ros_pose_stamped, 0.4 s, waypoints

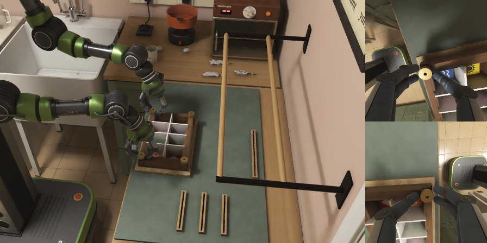R 604 -121 84, -4 0 -100, -100 -5 3, 28, tips 0 -23 146, 12 22 146, -12 22 146. L 601 117 85, -4 1 -100, 94 -33 -4, 28, tips 0 23 146, 12 -22 146, -12 -22 147. Base. Camera 851 -977 1091, -9 72 -69, 99 13 1
right_pose: {position: {x: 0.6037, y: -0.1213, z: 0.0840}, orientation: {x: 0.723, y: -0.691, z: -0.013, w: 0.012}}
right_gripper: {position: 0.0279}
right_thumb: {thumb_x: 0.0000, thumb_y: -0.0229, thumb_z: 0.1457}
right_index: {index_x: 0.0115, index_y: 0.0223, index_z: 0.1464}
right_middle: {middle_x: -0.0115, middle_y: 0.0218, middle_z: 0.1461}
left_pose: {position: {x: 0.6014, y: 0.1172, z: 0.0855}, orientation: {x: -0.816, y: -0.577, z: 0.011, w: 0.015}}
left_gripper: {position: 0.0279}
left_thumb: {thumb_x: 0.0000, thumb_y: 0.0229, thumb_z: 0.1457}
left_index: {index_x: 0.0115, index_y: -0.0221, index_z: 0.1465}
left_middle: {middle_x: -0.0115, middle_y: -0.0220, middle_z: 0.1468}
base: {forward: 0.0000, left: 0.0000, turn_left: 0.000}

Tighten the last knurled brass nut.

right_pose: {position: {x: 0.6037, y: -0.1213, z: 0.0839}, orientation: {x: 0.723, y: -0.691, z: -0.014, w: 0.012}}
right_gripper: {position: 0.0289}
right_thumb: {thumb_x: 0.0000, thumb_y: -0.0239, thumb_z: 0.1457}
right_index: {index_x: 0.0115, index_y: 0.0225, index_z: 0.1464}
right_middle: {middle_x: -0.0115, middle_y: 0.0219, middle_z: 0.1460}
left_pose: {position: {x: 0.6013, y: 0.1179, z: 0.0837}, orientation: {x: -0.817, y: -0.577, z: 0.012, w: 0.016}}
left_gripper: {position: 0.0278}
left_thumb: {thumb_x: 0.0000, thumb_y: 0.0229, thumb_z: 0.1458}
left_index: {index_x: 0.0115, index_y: -0.0222, index_z: 0.1464}
left_middle: {middle_x: -0.0115, middle_y: -0.0215, middle_z: 0.1469}
base: {forward: 0.0001, left: 0.0000, turn_left: 0.000}
